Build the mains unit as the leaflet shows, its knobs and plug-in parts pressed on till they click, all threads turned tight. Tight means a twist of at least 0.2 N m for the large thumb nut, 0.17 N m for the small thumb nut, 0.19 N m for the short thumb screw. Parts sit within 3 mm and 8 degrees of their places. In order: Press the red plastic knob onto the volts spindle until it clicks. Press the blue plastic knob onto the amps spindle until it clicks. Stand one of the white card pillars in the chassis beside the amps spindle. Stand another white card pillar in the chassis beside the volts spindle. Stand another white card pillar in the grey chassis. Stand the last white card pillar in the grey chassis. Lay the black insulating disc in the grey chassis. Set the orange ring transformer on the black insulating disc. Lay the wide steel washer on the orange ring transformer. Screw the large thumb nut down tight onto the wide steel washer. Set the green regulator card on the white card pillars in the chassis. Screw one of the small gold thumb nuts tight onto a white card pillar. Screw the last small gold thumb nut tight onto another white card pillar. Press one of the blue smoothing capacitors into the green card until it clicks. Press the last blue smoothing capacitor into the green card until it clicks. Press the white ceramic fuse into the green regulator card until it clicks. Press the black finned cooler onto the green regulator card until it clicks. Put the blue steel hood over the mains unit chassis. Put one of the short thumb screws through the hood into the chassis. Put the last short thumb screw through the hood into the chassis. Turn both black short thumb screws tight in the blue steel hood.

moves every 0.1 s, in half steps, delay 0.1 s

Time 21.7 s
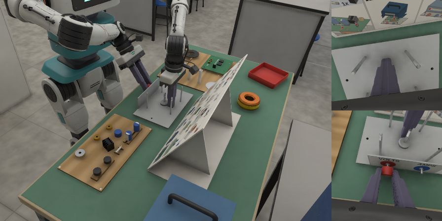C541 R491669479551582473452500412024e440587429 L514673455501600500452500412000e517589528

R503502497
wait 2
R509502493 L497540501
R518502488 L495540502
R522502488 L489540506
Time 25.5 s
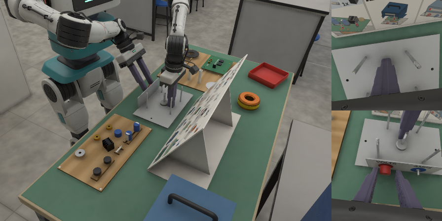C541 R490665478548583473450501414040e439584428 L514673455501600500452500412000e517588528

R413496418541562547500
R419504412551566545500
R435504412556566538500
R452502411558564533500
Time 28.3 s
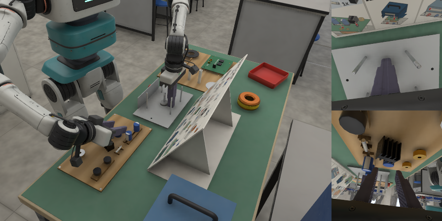C541 R468666415539557572412500547040e381605405 L514673455501600500452500412000e517588528

hold
hold
hold
R499500497500500500460
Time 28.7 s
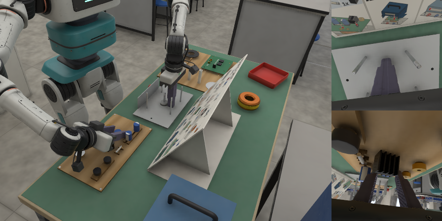C541 R467671415539557572412500547040e382607405 L514673455501600500452500412000e517588528

hold
hold
hold
hold
hold
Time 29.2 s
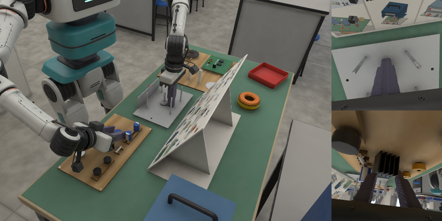C541 R467671415539557572412500547038e382607405 L514673455501600500452500412000e517588528

hold
hold
R501488503
R501466503
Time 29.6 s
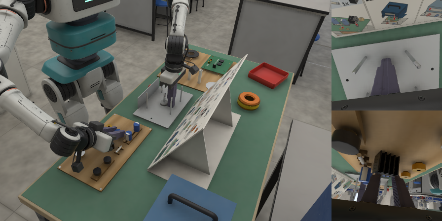C541 R467671415539557572412500547024e382607405 L514673455501600500452500412000e517588528

R499462513488488504500
R494478536471468512500e519460491
R491498557456454517500e536456491
R492508566444444514500e544454494
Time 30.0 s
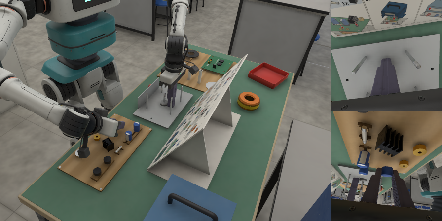C541 R467665420524569568406501533024e382601404 L514673455501600500452500412000e517588528

R494510567440440510500 L500504500
R497508564438438503500 L500508500
R502506564438438494500 L500514500
R505506561438438487500 L500518500
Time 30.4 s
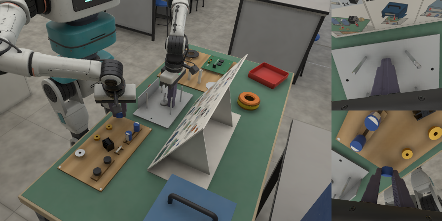C541 R466667435496594533401501487024e393592403 L514673455501600500452500412000e517588528

R511504561441438480500 L500524500
R517502563446438473500 L500528500
R518500566449438466500 L500534500
R522498568451438460500 L500538500
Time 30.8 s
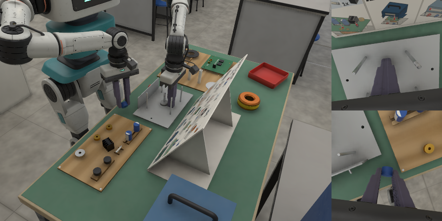C541 R468667449508599489418501443024e406586406 L514673455500600500452500412000e517589528

R530498564459442457500
R536500558469448459500 L500540500
R540508538481460468500
R542516509490480483500
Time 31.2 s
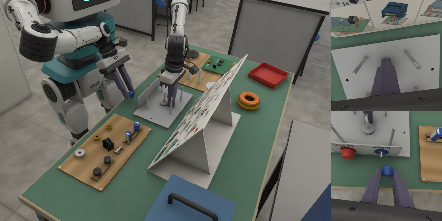C541 R474667463545585473448500414024e420588412 L514673455500600500452500412000e517589528

R532518491
R517510490500498500500
hold
hold
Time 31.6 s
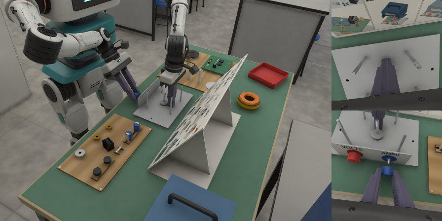C541 R479669463551582473453500412024e422590414 L514673455500600500452500412000e517589528

hold
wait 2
R505504493
R507504494
hold
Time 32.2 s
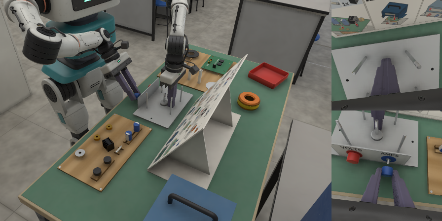C541 R479669463551582473453500412024e421590413 L514673455500600500452500412000e517589528

R503502497
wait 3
R504500495
R507500494
R509502495
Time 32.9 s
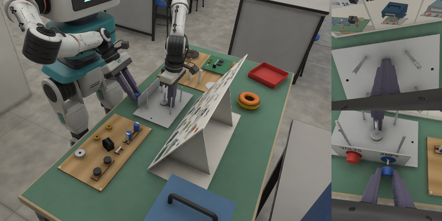C541 R479669462551582473453500412024e421590413 L514673455500600500452500412000e517589528

R511504494
R511504494
R512502492
R512502492
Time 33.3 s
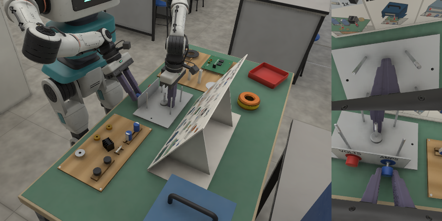C541 R481669462551582473453500412024e421589413 L514673455500600500452500412000e517589528

R510502491
R507502494
hold
hold
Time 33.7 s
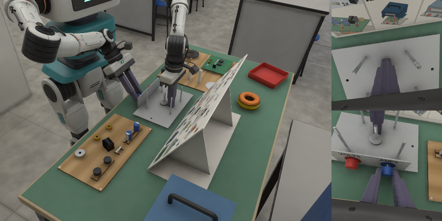C541 R482669461551582473453500412024e421589413 L514673455500600500452500412000e517589528

R510502491 L497540501
R518502488 L494540504
R521502487 L489540506
R528502484 L483540510
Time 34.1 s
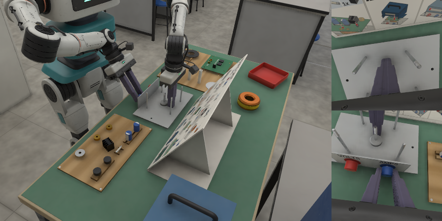C541 R483669460550582474453500411024e421589413 L514673455501600499452500412000e517589528

R537502479 L475540513
R543502475e504492502 L470542516
R544502473
R538500477 L472540514
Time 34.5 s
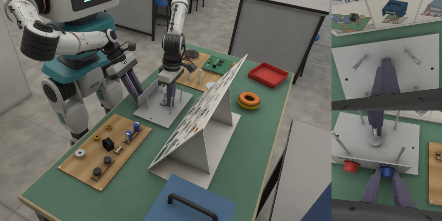C541 R484669460548584475453501412025e421587413 L514673455504600497453500412000e518588530

R527500481 L478534510
R516500487 L487526505
R507500494 L495514502
R499500497 L503504499
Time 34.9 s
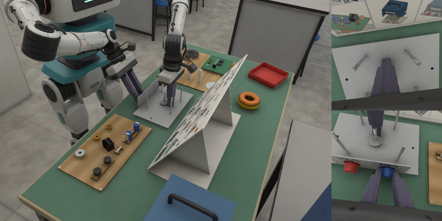C541 R484669460549583475453501412024e421587413 L514673455502600499453500412000e518589529

R496500498 L503502499
L503500499
hold
hold
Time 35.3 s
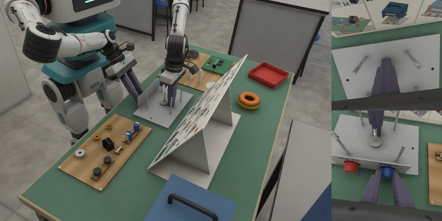C541 R484669460551582474453501412024e421588413 L514673455501600500452500412000e517589529

hold
hold
hold
L498502499
hold
hold
R496500500498500499521 L500502500500500500528
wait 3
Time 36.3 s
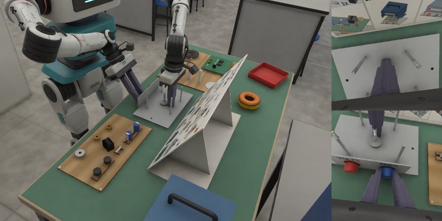C541 R484669460551582474453501412024e421588413 L514673455501600500452500412000e517589528

hold
hold
R496498500 L498496499
R475482498501502503500 L498468499e502474501
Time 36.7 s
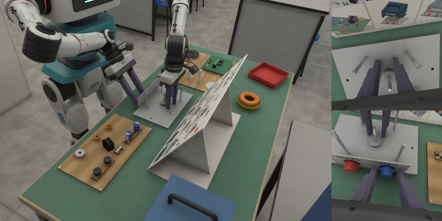C541 R483669460551582473453500412045e421588413 L514673455501600500452500412028e517589529

R449468492503506508500 L500434504
R427476461509512515500 L502416527
R416490426514518523500 L500418552
R412498409517522527500 L501444585
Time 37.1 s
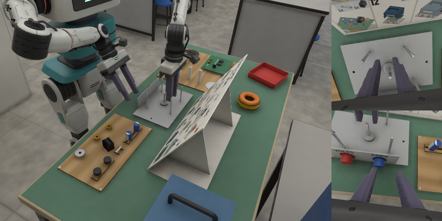C541 R474664456545585474449500414045e413584409 L514661457501600500452500412028e519582532

R410498409517522527500 L500474615e546474603
R409498410518522525500 L501488628e539478614
R411496411518522525500 L501488628
R412498409520522524500 L499488627
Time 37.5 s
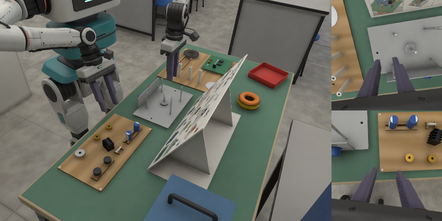C541 R454664437524595481436501423045e383579402 L515652480501600499452500412028e529575553

R414498410520522524500 L499490627
R416498415519520521500 L499492623
R425502425518518518500 L499498612e492500609
R449520451512512514500 L499516575
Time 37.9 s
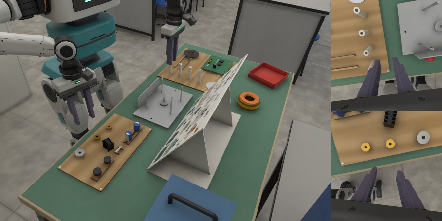C541 R435663418507600494425501434045e359580405 L514650507501600499452500412028e532574580

R476534475505506509500 L501532535
R493526491 L502528512
hold
R500500500
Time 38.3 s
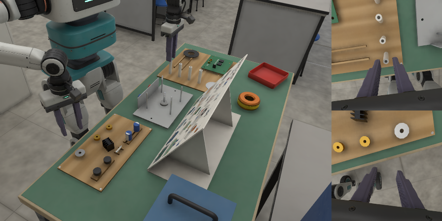C541 R428668411500600501421500439045e355582406 L515654517501600500452500412028e531576590

hold
hold
hold
R499500502 L502500501
R498500504
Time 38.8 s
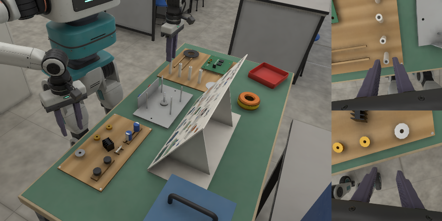C541 R428668411500600500421500439045e355582406 L515654517501600500452500412028e531576590

L502500501
hold
hold
L502518501
L502536501499498502500
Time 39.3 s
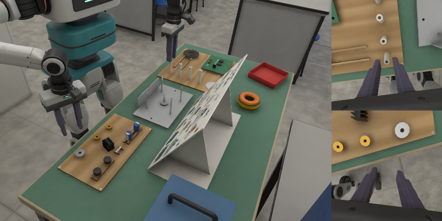C541 R428668411500600500421500439045e355582406 L515655517501600500452500412028e531577590

L500540500
L501532498500500500500
L501518498
L500506500
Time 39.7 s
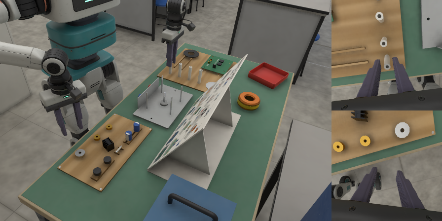C541 R428668411500600500421500439045e355582406 L515662517500600500453500412028e531579589

hold
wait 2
L500500500500500500472
hold
hold
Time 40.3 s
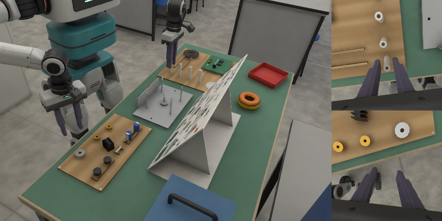C541 R428668411500600500421500439045e355582406 L515663517500600500453500412028e531580589

hold
hold
hold
L500496500
L500470500
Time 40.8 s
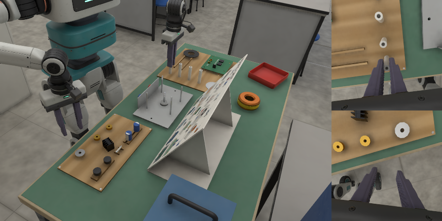C541 R428668411500600500421500439045e355582406 L515663517500600500453500412013e531580589

L495444496
L474438474e501468470
L452448448e505464435
L435460427e504468406
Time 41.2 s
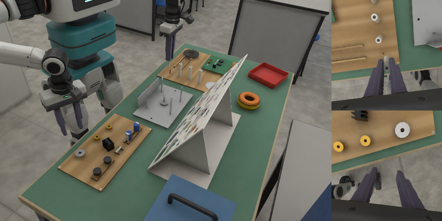C541 R428668412500600500421500439045e355582406 L511652513500600500453500412013e531576587

L425470415e498476389
L426474407e490478383
L437472400
L455472390
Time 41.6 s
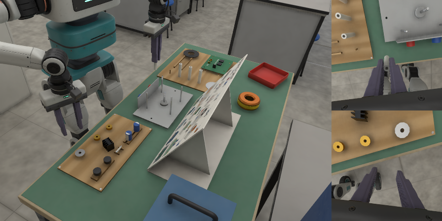C541 R428668411500600500421500439045e355582406 L496645495500600501453501412013e530569564

L472474384
L486474382
L500476381
L504480385e445496412
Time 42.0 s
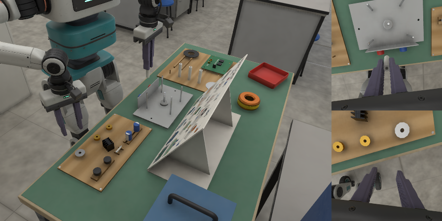C541 R428668411500600500421500439045e355582406 L490639469500600501453501412013e522568540

L506488396
L506508429
L505528467
L506524490
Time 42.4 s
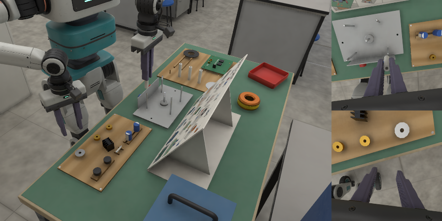C541 R428668411500600500421500439045e355582406 L490638451500600501453501412013e511569523

hold
hold
hold
L500506500
L500510500
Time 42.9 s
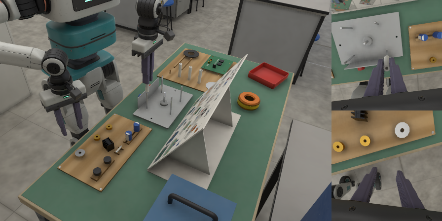C541 R428668411500600500421500439045e355582406 L491640450500600500453500412013e511570523

L500512500
L500512500
L500512500
L500514500
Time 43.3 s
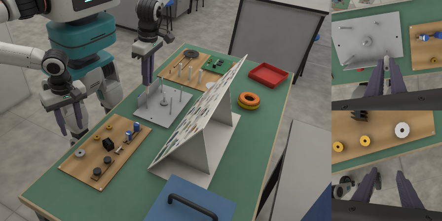C541 R428668411500600500421500439045e355582406 L491643450500600500453500412013e511572522

hold
hold
hold
L500528500
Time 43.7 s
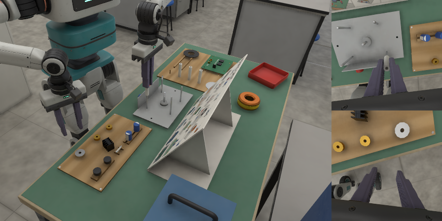C541 R428668411500600500421500439045e355582406 L491645450500600500453500412013e511573522

L500556500
R500500500 L500568500
L500564500e499530493
L500550500e499518497
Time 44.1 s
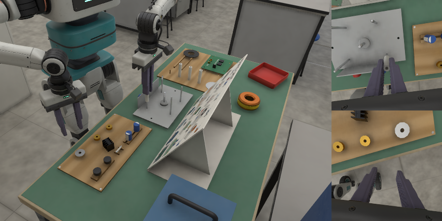C541 R428668411500600500421500439045e355582406 L491654450500600500453500412013e511578522

L500532500
L500516500
hold
hold
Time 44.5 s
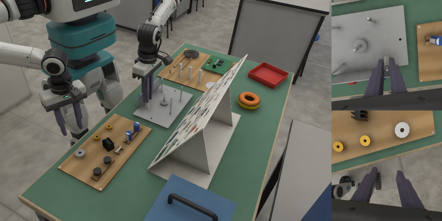C541 R428668411500600500421500439045e355582406 L491662450500600500453500412013e511581521

L500502500500500500515
hold
hold
hold
hold
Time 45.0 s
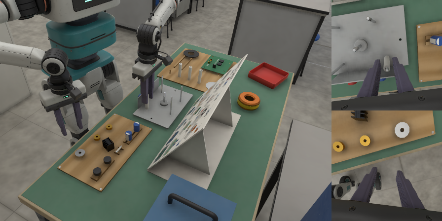C541 R428668411500600500421500439045e355582406 L491662450500600500453500412028e511581521

hold
L500494500
L500468500
L505442504
L529438525
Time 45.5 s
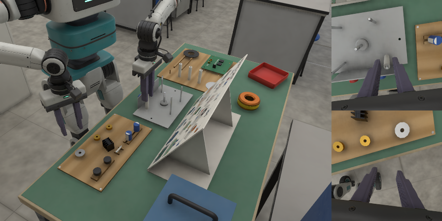C541 R428668411500600500421500439045e355582406 L491658450500600500453500412028e511580522

L558450548
L576472566e549480570
L583492576e549486581
L582500584e546494586
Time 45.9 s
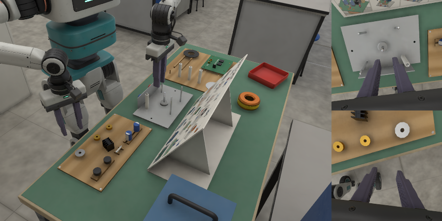C541 R428668411500600500421500439045e355582406 L504649461500600500453500412028e519574532

L575500590e542496593
L563500600
L550500605
L536500610
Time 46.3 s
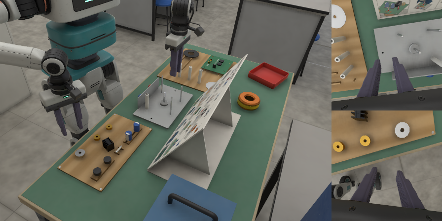C541 R428668411500600500421500439045e355582406 L519649482500600499453499412028e529573553

L527502613
L520504608e502496605
L517510594
L510522560
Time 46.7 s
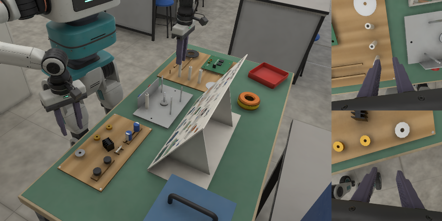C541 R428668411500600500421500439045e355582406 L526650508500600499453499412028e531574583

L504532528
L501524507
hold
hold
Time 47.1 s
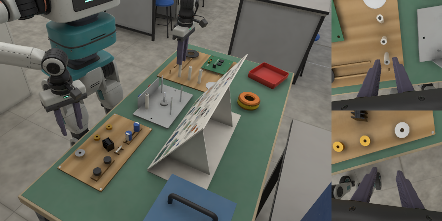C541 R428668411500600500421500439045e355582406 L526654511500600500453500412028e531576586

L500500500
L500502500
L500518500
L500534500
L500538500
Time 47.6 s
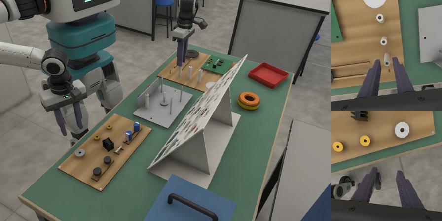C541 R428668411500600500421500439045e355582406 L526657511500600500453500412028e531576585

L500532500
L500518500
hold
L500500500
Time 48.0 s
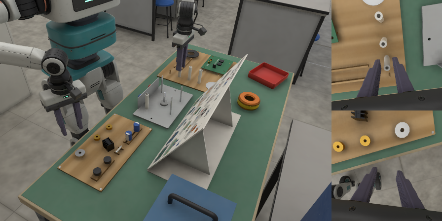C541 R428668411500600500421500439045e355582406 L526663511500600500453500412028e532579585

hold
hold
hold
L500500500500500500472
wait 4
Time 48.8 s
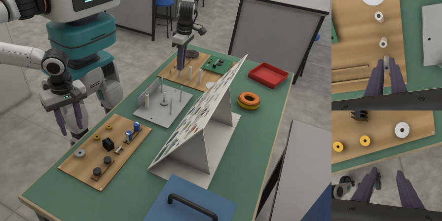C541 R428668411500600500421500439045e355582406 L526663511500600500453500412013e532579585

hold
L500486500
L500460500
L494440489
L480436470e500468470
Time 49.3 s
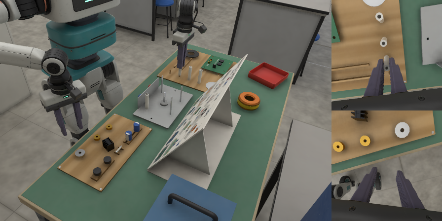C541 R428668411500600500421500439045e355582406 L526659511500600500453500412013e532578585

L466440447e501464446
L457446426e499468424
L451452415e495472413
L447454413e488474408
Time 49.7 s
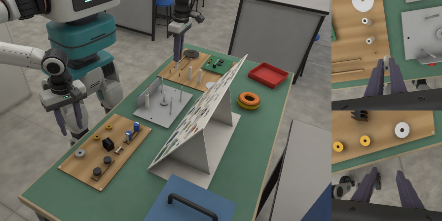C541 R428668411500600500421500439045e355582406 L520645501500600500453500412013e531571574

L448454416e482474412
L451460419498502499500
L461482436
L480512466
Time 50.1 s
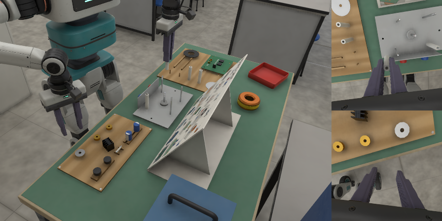C541 R428668411500600500421500439045e355582406 L508636482500600500452501412013e527566555

L494524489
L499514497
hold
L500500500
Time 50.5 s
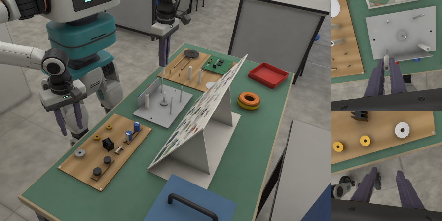C541 R428668411500600500421500439045e355582406 L505638478500600500452500412013e526567550

hold
L500502500
L498506499
L498508499
